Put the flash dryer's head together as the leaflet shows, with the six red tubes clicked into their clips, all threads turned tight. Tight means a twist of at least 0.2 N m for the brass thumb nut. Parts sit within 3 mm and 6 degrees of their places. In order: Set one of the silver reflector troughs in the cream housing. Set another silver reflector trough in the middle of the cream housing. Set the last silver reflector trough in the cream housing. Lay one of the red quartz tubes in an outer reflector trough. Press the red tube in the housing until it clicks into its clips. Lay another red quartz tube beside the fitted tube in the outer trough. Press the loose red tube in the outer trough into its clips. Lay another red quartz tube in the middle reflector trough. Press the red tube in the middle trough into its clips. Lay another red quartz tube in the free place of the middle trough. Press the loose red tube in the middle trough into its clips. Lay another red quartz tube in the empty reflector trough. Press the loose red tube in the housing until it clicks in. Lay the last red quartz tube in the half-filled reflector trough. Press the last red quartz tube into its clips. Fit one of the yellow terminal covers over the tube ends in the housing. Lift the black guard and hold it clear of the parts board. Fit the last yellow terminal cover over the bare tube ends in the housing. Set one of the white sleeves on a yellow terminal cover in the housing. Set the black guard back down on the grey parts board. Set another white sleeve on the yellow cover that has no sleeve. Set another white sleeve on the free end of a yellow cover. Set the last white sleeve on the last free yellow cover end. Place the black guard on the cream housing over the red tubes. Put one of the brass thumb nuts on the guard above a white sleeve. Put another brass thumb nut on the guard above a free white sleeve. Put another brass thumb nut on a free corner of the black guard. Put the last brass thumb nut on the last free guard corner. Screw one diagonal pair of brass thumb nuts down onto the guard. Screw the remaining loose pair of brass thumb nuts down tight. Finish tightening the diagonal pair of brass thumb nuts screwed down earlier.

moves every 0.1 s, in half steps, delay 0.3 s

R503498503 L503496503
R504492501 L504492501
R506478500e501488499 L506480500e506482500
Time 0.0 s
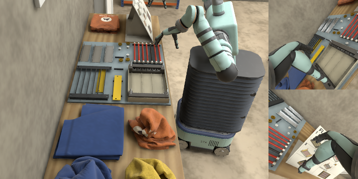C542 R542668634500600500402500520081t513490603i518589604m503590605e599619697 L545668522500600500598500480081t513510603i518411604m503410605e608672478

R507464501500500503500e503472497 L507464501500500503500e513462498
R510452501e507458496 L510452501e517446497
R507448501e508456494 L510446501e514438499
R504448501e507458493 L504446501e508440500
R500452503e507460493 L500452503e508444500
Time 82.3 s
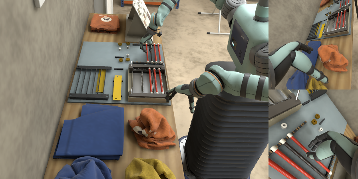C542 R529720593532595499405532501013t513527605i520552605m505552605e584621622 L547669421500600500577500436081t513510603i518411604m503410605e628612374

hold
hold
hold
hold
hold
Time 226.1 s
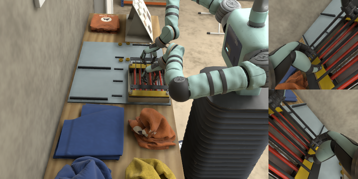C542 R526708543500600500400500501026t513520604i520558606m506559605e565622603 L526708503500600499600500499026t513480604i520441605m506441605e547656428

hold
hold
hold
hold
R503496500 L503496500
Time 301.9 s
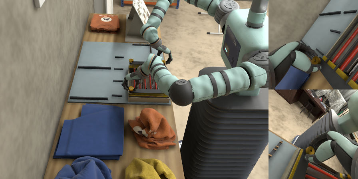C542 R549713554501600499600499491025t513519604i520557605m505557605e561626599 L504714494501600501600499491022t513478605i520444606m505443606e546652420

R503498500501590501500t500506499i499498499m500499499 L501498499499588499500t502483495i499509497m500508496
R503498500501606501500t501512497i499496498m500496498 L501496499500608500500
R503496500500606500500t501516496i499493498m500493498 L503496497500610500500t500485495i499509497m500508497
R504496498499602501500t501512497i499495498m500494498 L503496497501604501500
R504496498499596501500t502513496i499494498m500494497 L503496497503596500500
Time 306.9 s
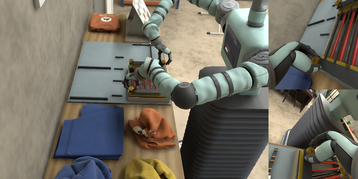C542 R550714554500600499594499467027t512519604i520559605m505559605e563629603 L504714494501600501594499466024t514479604i521442605m505442605e547653418

R501498499503508503500i500495500m500496500 L503496497499508501500t501492498i499504498m500505498
R503498500501562501500i500499500m501500500 L503498497499562501500t502486496i498507497m500507498
R501498499500596500500t501506499i499498499m500499499 L501498499500596500500t502484495i498509497m500507498
R501498499500608500500t501512498i499495498m500496498 L501498496500610500500e511486439
R501498499500606500500t502517496i498492497m499493497 L501498496500608500500
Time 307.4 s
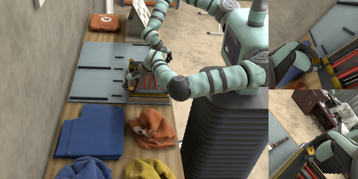C542 R549714554500600500599500511022t512519604i521553606m505554605e558626596 L504714494500600501599500511020t512477604i521445605m505442605e546654425

R503496497499600501500t501514496m499492497 L501496496500602500500i499509498
R503496497499594501500t501515496i498491497m499491497 L500496497503596500500
R503496497500592500500t501512497i499492498m500492498 L500496497503594500500
R503496497500594500500t501509498i499494499m500494499 L499496499501594501500t500488497i499508498
R501496499499588501500t501504499i500498499m500497499 L500496500503588500500t500494499i499504499m500502500
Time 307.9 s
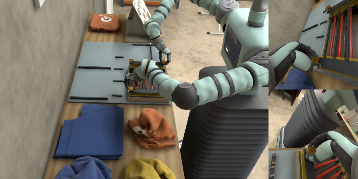C542 R550714554500600500567500426018t513523604i520552605m505554605e574630613 L504714494501600499568499426017t514474604i520445605m505444604e549650412

R503498500501578501500t501500500i500501500m500500499e534480513 L501496499503580500500t499500500i499500500m500499500
R503498500501572501500t500499500i500501500m500501499 L501496499503574500500t500501500i500499500
R501498499499532501500t500498500i499501500m500501499 L503496500503534500500t500501500i500498500m500498500
R503498500500474500500t500498500i499502500m500501500 L501496501500474500500t499502500i500498500m500498500
R504498498500440500500t500498500m500502500 L501498499497440500500m500499500
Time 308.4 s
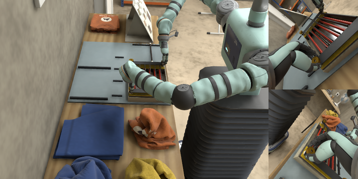C542 R550714554500600501483501401020t512522604i520553606m505556605e590625621 L504714494500600500484500401020t514476604i520445606m505443605e548658422

R503496497499424499500t500499500i500501499 L501498496499426501500t499500499m500501500e505468453
R501496499500416500500i500502499 L501498496500416500500
R501496499500410500500i500503500m500501500 L504496498500410500500i500499500
R501498499500410500500i500503500 L506498500501412499500e497470494
R501498499501410501500 L504496501503412500500e503512500
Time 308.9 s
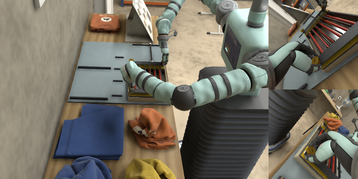C542 R550714554500600500511500401024t512520604i520555605m505558605e586628620 L503714494500600499512499401024t514478604i520443606m506442605e548654415

R501498499503406500500 L501496499501404501500
R501496499503398500500 L500496497500396503500t499502501i500502500m500499501
R501496499503390500500i500496500m500495500 L499496499499390501500t499498501i500507500
R500498500501390501500 L500494500500388500500
R500498500501418501500m500495500 L501494499499418501500t500495500i500507499
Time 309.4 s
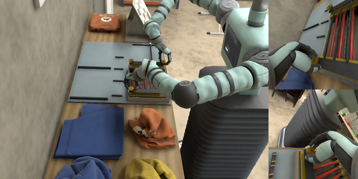C542 R550714554500600499582500443027t512519604i520559605m505559605e570630609 L504714494501600500582499443024t514478604i520442606m506442605e548649413

R500496500503462500500i500496500m500495500 L503496497497464503500t500499500i499503499m500502500
R501496499i500496500m500497500 L503496497499490501500t501493498i498506498m500505498
Ri500496500m500500499 Lt502486496i498508497m500507497
Rt501505499i500499499m500497498 Lt502484495i498511497m499507497
Rt501511498i499497499m500494498
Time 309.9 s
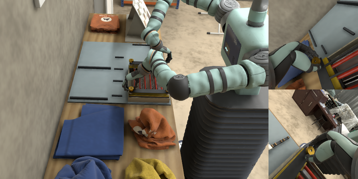C542 R549714554501600500598499517022t512519604i520555605m505554606e558627596 L504714494500600501599500517021t512477605i521447606m506441606e546653426

Rt501512498i499496499m500494498 L501496496500502500500t501484495m500507498
R501496499500530503500t501510498i499495499m500494498 L501496496500530500500e501494479
R504498498500574503500t501510498m500493498 L501498496499572499500
R504498498500600500500t501511497i499494498m500492497 L503498497500600500500
R503496500500610500500t501513497 L503498497500610500500
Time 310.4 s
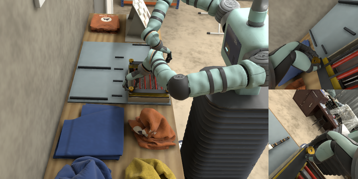C542 R549714554501600500598499518019t512522604i520553605m505553605e558627595 L504714494500600501598500517017t513476604i521447606m505444605e546653427

R503498500499606501500t502515496i499494498m499491497 L504498496500608500500
R503498500499598501500t503516496m499491496 L501498496501600499500
R501496499499594501500 L500496497503594500500
R503496497499594501500e558488535 L498496496501592501500e504532507
R503498497500592500500t502513497m500492497 L497496497501590501500t501487496i498509497m499506498
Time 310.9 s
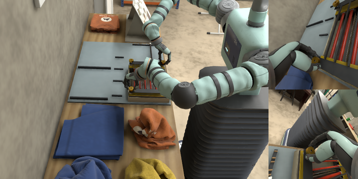C542 R550714554500600501578501437019t512521604i519552605m506553605e572632611 L504714494501600499578499437017t513475604i521447606m506444605e548650413

R501496499499586499500t501505499i500498500m500497499 L500496497503586500500t500495499i499504499m500502500
R503498500499580501500t500499500i500501500m500501500 L501496499503580500500t499500500i500499500m500499500
R503498500500572503500t500499500i500501500 L501496499503572500500t499501500m500499500
R504496498499524501500t500498500i500501500m500501500 L503496500503524500500t499502500i500499500m500498500
R501498499499466499500t500497500i500502500m500501500 L501498501500466500500t499502500i500498500m500498500
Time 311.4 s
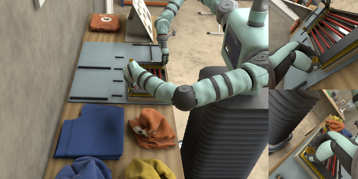C542 R550714554500600501504501400019t512522604i520553605m505554606e587628620 L504714494500600499504499400018t514475604i521446606m505444605e549656416

R501498499499434499500t500497500i500503500m500502500 L501498499497434500500t499503500i500497500m500496500
R503496497500418500500t500498500m500501499 L500496497499418501500m500499500
R503496497500410500500 L501496499501410501500i500498500m500501500
R501496499500406500500e434510463 L504496498503408500500i499497500
R501496499500406500500i500501500m500502500 L507498498501408499500i499497499m500501500e498486493
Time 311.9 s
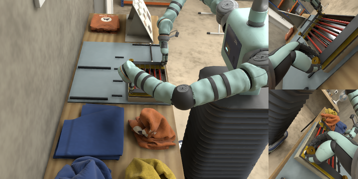C542 R550714554500600501500501400025t512519604i520556605m505557606e587628621 L504714494500600499501499400024t513479605i521443606m505441605e549657417

R501496499500406500500t501501500 L504498498501406499500i499499499
R500496500501400501500i500501500 L499494499501400501500
R500498500501394501500t501504500i500497500m500496500 L500496500500392503500t500496500i500505500
R500498500503390500500t500505500i500495500m500495500 L500494500499388501500t500495500i500505500
R500498500503400500500i500495500m500495500 L500496500499400501500t500495500i500506500
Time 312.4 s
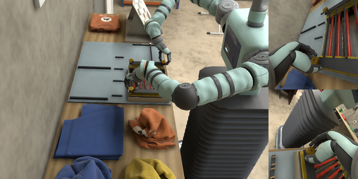C542 R550714554500600499577499436027t512519604i520558605m505559605e572631611 L504714494501600500576499436027t513480605i520440606m505441605e549650412

R501498499501440501500t499499500i500495500m500495500 L501496499499440501500t500495500i500506500
R503498497501490501500t499501500i500499500m500499500 L503496497499490501500t501495498i499503499m500502499
R503496500501548501500t500508499i499496499m500498499 L503498497497546500500t502489496i499505498m500505498
R503498500501590501500t501515496i499494497m500495497 L503498497499588499500t502484495i498508497m500508498
R503498500501606501500t503518495i499492497m500493497e555516562 L503498497500606500500m500506498
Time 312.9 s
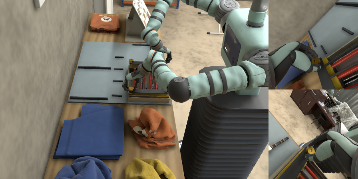C542 R549714554501600500599499516021t513521605i520554606m505554606e558628596 L504714494500600501599500516022t512477605i521445606m505441605e546654426

R504498498500608500500 L503498497500610500500i499509498
R504496498499606501500t504517495i499491498m499493498 L501498496501606499500m500506498
R506496500499600501500 L500496497503600500500i499509497
R506496500500598500500t505517495 L500496497501596501500
R504498498500598500500m500493497 L499496499501596501500
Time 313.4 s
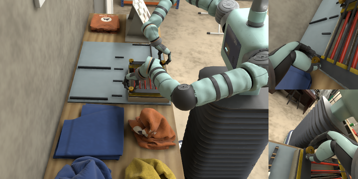C542 R549714554500600501584500445018t511523604i520553605m506553605e569631609 L504714494501600499583499445018t514475604i520445605m505443604e549653413

R504498498499592501500t503509498i499496499m500496499 L499496499503592500500t499493498i499504499m500503499
R506498500499582501500t499500500i500500499m501500500e539480517 L501496499504584498500t499500500i500500501m500499500
R506498500500576500500t500499500i500501500m500501500 L503496500503576500500t499501500i500499500
R504498498t501498500i500501500m500501500 Lt499501500i500499500m500498500
R504498498499482501500t501498500i500502500m499501499 L501496501500482500500t499502500i500498500m500498500
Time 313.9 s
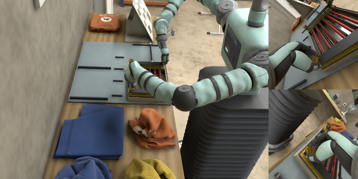C542 R549714554500600501501501400018t511522604i521553606m505554605e588628621 L504714494500600499501499400018t515475604i521445605m506444604e549657418

R501498499499440501500t501497500i500503500m500502499 L500496500500442500500m500498500
R503496497499424499500t500498500i500503500 L500498497500424500500t499501500i500498500m499500500
R503496497500416500500m500502500 L503498497500414500500m500501500e498454458
R501496499500410500500m500501500e437512465 L504496498500410500500
R501496499500410500500t501500500i500502500m500501500 L506496500501412499500t500501500i500499500e495470490
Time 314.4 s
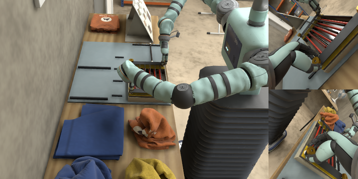C542 R550714554500600501497501400024t511520604i521556605m505557605e588628621 L503714494500600500497500400024t514478605i521443606m506441604e549657418

R500496500500412500500 L503496500503412500500i500498500e503512500
R500496500501406501500i499501500 L501494499501406501500i499499500
R501498499501396501500t501501500i499499500 L500496497501396501500t499499500i499502500m500499501
R501498499503390500500t501506500i499494500m500496500 L499496499500390503500t499495500i499507500m500499501
R500498500503390500500 L500498500499388501500
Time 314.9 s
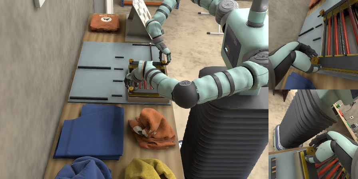C542 R550714554500600499576499436028t511519604i521559605m505559605e570631610 L504714494501600500576499436025t514479605i521441606m506442604e548650413

R500498500501418501500t500501500i500494500m500496500 L501496499499418501500t499495500i500507500
R501496499501464501500t500499500i500494500m500496501 L503496497499464501500t501496499i500503499m500502499
R503496497501520501500i500499499m500498500 L503498497499518499500t502489497i499505498m500505499
R503498500501572501500t500508498i499496498m500498499 L503498497499570499500t503483494i498508496m499508497e507492452
R501498499501600501500t501515496i499494497m500496497 L503498497500600500500
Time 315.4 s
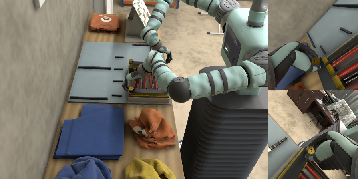C542 R549714554501600499599499514021t513521605i520555606m505555605e559628597 L503714494500600501599500513022t512477605i520446606m506441605e546654425

R501498499501608501500t502519495i499492498m500494497 L503498497500610500500t501484495i498510497m500507498
R504498498500606500500t503517495e561506557 L503496497500608500500t500485495
R504496498499600501500i499492498 L501496496503600500500t499485495
R506496500499596501500 L500496497503594500500i499511497
R504496498499596501500t504516496 L499496499501594501500
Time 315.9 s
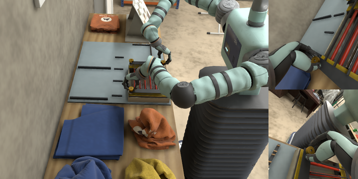C542 R549714554500600501589500454018t511522604i520553605m505553604e568631608 L504714494501600499589499454017t515474604i520446605m505444604e548652414

R504496498500594500500t504513497i499493498m500495498 L499496499501594501500t500488497i499508498m500505499
R504496498500588500500t502505499i499498499m500498499 L501496499503588500500t500495499i499503500m500502500
R504498498500580500500t500499500i500501500m500500499 L501496499503580500500t500499500i499499500m500499500
R504498498499568501500t500499500i500501500m500501500 L501496499503570500500t500501500i499498500m500498500
R504496498499518501500t501498500i500502500m500501500 L503496500503518500500t499501499i500498499
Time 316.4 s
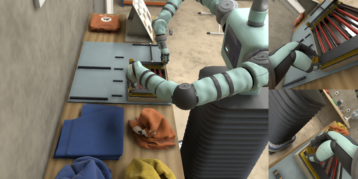C542 R549714554500600501518501402018t510523604i521553605m505554605e584629619 L504714494500600499519499402017t514475604i521446606m506444605e549653414

R504496498499462501500t501498500i500502500m500501500 L501496501500460500500t499502500i500498500m500497500
R503498497500432500500t501497500i500503500m500502500 L500498497499432499500m500498500e504480452
R503496497500420500500t500499500e451514479 L501498496500420500500t500501500i500498500m500500499
R501496499500412500500i500501500 L503498497499412501500i500498500m500501500
R501496499500408500500i500502500 L504496498500410500500t500501500
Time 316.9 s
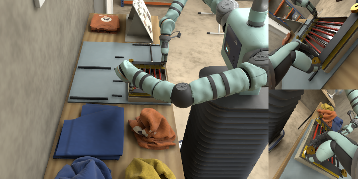C542 R550714554500600501488501401023t511520604i521556605m505557605e589627621 L504714494500600500489500401023t514478604i520443605m506442605e548657420

R500496500500410500500t501500500 L504494501503412500500t499501500e506496497
R500498500500410500500m500501500 L506496500503412500500t499501500e511542502
R501496499501402501500 L501496499501402501500t499501500m500499500
R501498499503394500500t501503500i499496500m500498500 L500498497500392500500t499497500i500504500m500502500
R499498499503392500500t501505500i499494500m500496500 L499496499499388501500t499495500i500507500m499500500
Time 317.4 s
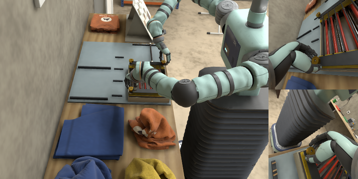C542 R550714554500600499563500423027t511519604i521559605m505558605e575630614 L504714494501600499563499422025t514479605i520441606m506441605e548648412

R499498499501398501500t501500500i500494500m500496500 L499498499499396501500m500499500
R501496499501436501500i500494500m500496500 L501496499499436501500t500495500i500502499m500499500
R503496500501484501500i500499499m500496500 L503496497499484501500t501494498i499503498m500503499
R503498500501542501500t500502500i500497499m500501500 L503498497499540501500t502488497i498506498m500507499
R501498499501586501500t500508499i499495499m500498499 L501498499499586501500t503484495i498510498m500508498
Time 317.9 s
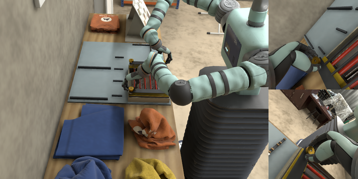C542 R549714554501600499600499507022t513521605i520555606m505556605e559628597 L504714494501600501600499507021t512477605i521445606m505441605e547655424

R501498499501606501500t501514497i499492498m500495498 L501496499500606500500i498510497e510484433
R503498500500610500500t503517495i498491497m500493497 L503498497500610500500t501484495i499510497m500506498
R503498500499604501500 L503498497500606500500
R504496498499600501500t503517495i498491497m499493497 L503496497501600499500
R504496498499598501500 L500496497503598500500
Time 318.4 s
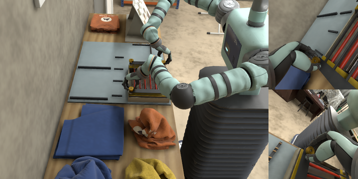C542 R549714554500600501593500464019t511521604i520552606m505554605e565630605 L504714494500600500594500465018t514475604i520446606m505444605e548654416

R503496497499598501500 L499496499501596501500
R503496497500592500500t502509498i499495499m500496499e553480525 L500496497501592501500t500491498i499505499m500504499
R501498499500584500500t501501500i500499500m501500500 L501496499503584500500t499499500i500501500m499500500
R501498499501578501500t501499500i500501500m501501500 L501496499504578498500t499501500i500499500m500499500
R504496498499560501500t501498500i500501500m500501500 L503496500503560500500t499501500i500499500m500498500
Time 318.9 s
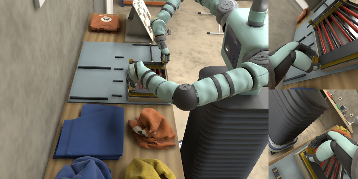C542 R550714554500600501518501402018t511522604i520552605m505554605e586629620 L504714494500600499519499402017t514475604i521446605m505444605e549655415

R503496497496530502500t500497500i500502500m500501500 L503496500500530500500t499502500i500498500m501498500
Rt500497500i500503500m500502500 Lt499502500i500497500m500497500
Rt500499500m500502499 Lm500499500
L501498499t499501499
Ri500503500m500501500 Lm500501500
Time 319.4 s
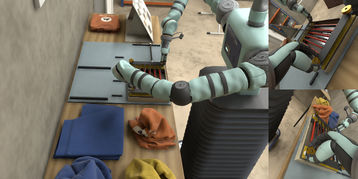C542 R550714553500600500468500405022t512520604i520554606m505556605e591626622 L504714494501600501468501405022t514478605i521444606m505442605e548658425

R503496500501486501500t501500500 L501496499500486500500
R503498500503458500500m500501501 L501496499500456500500
R503498497501436499500 L503498497500434500500
R501496496499424499500 L503498497499424501500
R501496499499414501500 L503498497499414501500i499499500
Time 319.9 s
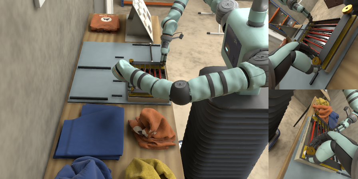C542 R550714554500600500472500404026t512519604i520558606m505559605e591626622 L503714494501600500472500404026t513480604i521442606m505441605e548658425

R501496499500406500500e438512467 L503496497501408501500t500501500m500499500
R501496499500406500500 L504496498503408500500
R500498500500406500500 L503498500501408499500e500508503
R500498500501402501500 L501496499500402500500
R500498500501396501500i500498500m500498500 L499494499501394501500i500503499m500501500
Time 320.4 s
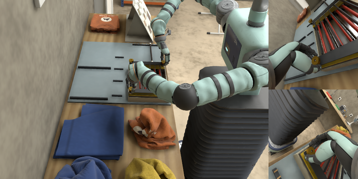C542 R550714554500600500543500410027t512519604i520559606m505559605e580630617 L504714494500600499544499410026t513480604i520441606m505441605e549650412

R500496500501390501500i500494500m500495500 L500494500500390503500t500496500i500507499m500505500
R500496500504390501500i500494500m500495500e438478426 L501496499499390501500i500506500
R500498500504424501500i500493500m500494500 L501496499499422501500i500502500m500505500
R501498499501468501500i500493500m500494500 L501496499499468501500t500497501i500498500m500499500
R501498499501524501500t500501500i499497499m500499499 L503498497499524501500t501497499i499503499m500502499
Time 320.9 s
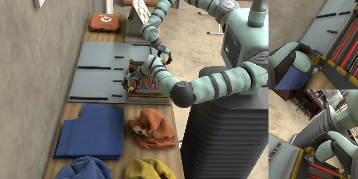C542 R549714554500600499598499483025t512519604i520557606m505557606e563630603 L504714494501600501598499482024t513480604i520443605m505442605e547653419

R503498500501576501500t501507499i499495498m500497498 L503498497500574500500t501491498i499506499m500505498
R500498500500602503500t501514497i498493497m500495497 L503498497500602500500t501487496i499509498m500508497e512488434
R501498499501608501500t502517496i498492497m500493497 L503498497500610500500t500486496i499509498m500508497
R503498500500606500500t502515496 L503498497500608500500
R503498500499598501500e563500550 L503498497500600500500t500486496i499509497m499509497
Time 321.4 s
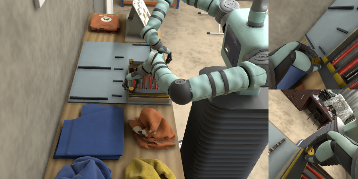C542 R550714554500600500599500490021t512519604i520552606m505553605e561630601 L504714494500600501600500491019t514477604i520445605m505444605e547654420

R503496500500594503500t503514496 L501498496500594500500
R503496500501594501500m499492497 L500496497503592500500
R503498497499594501500t503510498i499494498m499494498 L500496497503594500500t500490497i499506498m500507498
R501498499499588501500t501503499i500498499m500498499 L500496497503588500500t499496499i499502499m500502499
R503498500500578500500t500499500i500501500m501500500 L501496499503578500500t499500500i500499500m500499500
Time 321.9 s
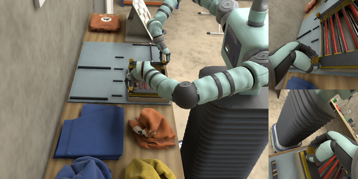C542 R550714554500600501549501413018t511522604i520551605m506553605e578631616 L504714494500600499549499413017t514475604i521446605m505445605e549649412

R503496500501564501500t500498500i500501500m501501500 L501496499503564500500t499501500i500499500m500498500
R503498500500514503500t500497500i499501500m500501500 L503498500501514499500t499502500i500499500m500498500
R503498500499460501500t500497500i499502500m500501499 L501498501500460500500t499502500i500498500m500498500
R501498499500432500500i500502500m500501499 L501498499499432501500t500502500
R503496497499420499500t499500500 L501498496499420501500
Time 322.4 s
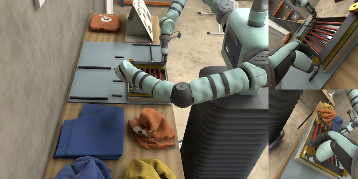C542 R550714554500600501475501403022t511521604i520553606m506556606e590626621 L504714494500600501475501403021t514477604i521444605m505443605e548658422

R503496497500412500500t500501500 L503496497500412500500t500501500i500498500e497446465
R501496499500410500500 L504496498501412499500i500498500
R500498500500412500500i500503499m500502500 L506496500501414499500e501500493
R500498500500410500500t501500501i500504500m499502501 L503496500500410500500t499501500i499499500e507542501
R501498499501402501500i500503500 L499496499501400501500m501499500
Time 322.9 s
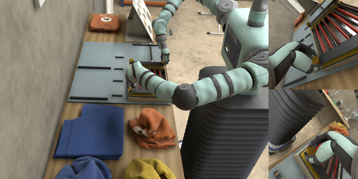C542 R550714554500600500542500409025t511519604i520556606m506557605e579631616 L504714494500600499543499410025t514479604i521442605m505441605e548647412

R501496499501394501500t501502500i500497500m499498500 L499496499501392501500t499498500i499503500m501500500
R501496499501390501500t501506500i500495500m500494500 L501496499500390503500t500496500i500505500
R500498500503396500500i500495500 L501496499499396501500t500496500i500505500
R500498500503436500500t501500500i500495500m500495500 L501494499499436501500t500496500i500505500
R503498500501486501500t499499500 L501496499499484501500t500498499i500502499m500502499
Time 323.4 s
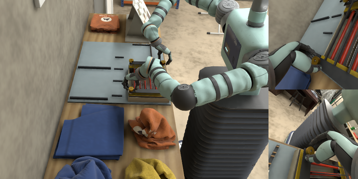C542 R550714554500600499595499468026t512520604i520558605m505559605e565631605 L504714494501600501595499468026t513480604i520441605m505441605e548654416

R504498498503542503500t500507498i499497499m500497498 L503498497497540500500t501492498i499504499m500505499
R504498498501586501500t500514496i499495498m500495497e538516547 L503498497499586499500t502487496i499506498m499507498e509490440
R501498499500606500500t501519495i499494498m499493497 L503498497500606500500t501485496i499508498m499506498
R503498497500608500500t502518495 L503498497500610500500
R504496498500604503500m499492497 L501496496500606500500t500486496i499508498m500506498
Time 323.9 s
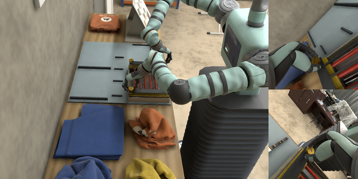C542 R549714554500600500600500503020t513520605i520553606m506554606e560630599 L504714494500600501600500504020t513477604i520445605m506443605e547656423

R504496498499598501500 L501496496503600500500
R504498498499596501500i498494498m500492497 L498496496503598500500t499486496
R503498497500596500500 L497496497501596501500m500507498
R503496497500592500500t502509498i499497499m500495499 L499496499503592500500t499492498i499505499m500504499
R501498499500584503500t501501500i501500500m500499500 L500496500504586498500t499499500i500501500m500499500
